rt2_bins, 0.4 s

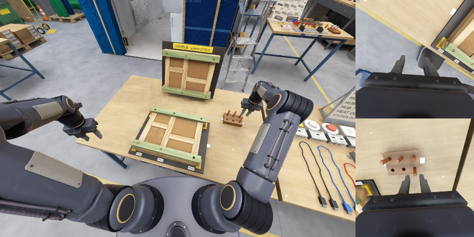R 580 -463 124, 0 0 -100, -26 -97 0, 25. L 341 421 232, 0 0 -100, 20 -98 0, 51. Base. Head 0 53. Camera 48 0 773, 61 0 -80, 0 -100 0

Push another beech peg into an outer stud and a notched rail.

0 127 129 109 128 128 128 197 128 128 128 128 128 128 136 128 128 128 128 128
